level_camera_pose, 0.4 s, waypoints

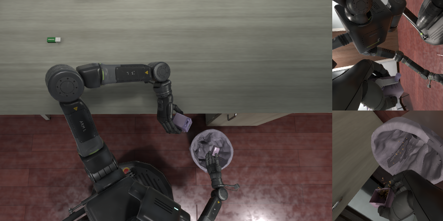R 279 1377 25, -13 -36 92, 2 93 36, 40, tips 16 20 124, 21 74 126, 5 75 125, -13 68 122, -27 70 109. L 51 920 135, 70 62 -37, 47 0 89, 40, tips 15 -18 124, 21 -73 125, 4 -74 125, -13 -73 121, -28 -85 109. Camera 1782, 0 98 20, 100 0 0
R570844256487464592502593536040t500500500i500500500m500500500r500500500l500500500 L513730284570562463547500589040t500500500i500500500m500500500r500500500l500500500

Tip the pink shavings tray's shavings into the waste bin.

R569845257518451585474581552026t502534489i500479495m500487497r500497499l500497500 L513730284570562463547500589025t502467490i499518495m500509498r500506499
